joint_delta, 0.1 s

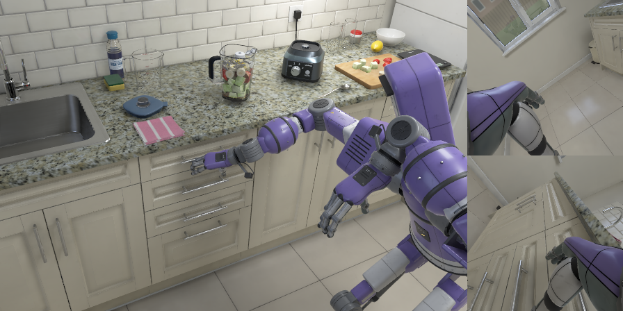R joints -30 75 47 103 20 -47 45, 428 -640 759, 1 -53 -85, 93 -30 21, 96, tips 15 -12 123, 21 106 124, 4 106 125, -11 107 122. L joints 159 30 -71 117 95 -106 86, 414 39 1104, 0 0 -100, -100 0 0, 96, tips 15 12 123, 21 -106 124, 4 -106 125, -13 -107 122. Torso joints 273. Camera 983 548 1762, -40 -72 -57, -89 46 4

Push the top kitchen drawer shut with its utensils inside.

R505494501531496468508500t500500500i500500500m500500500r495500500 L500501500500500500500500
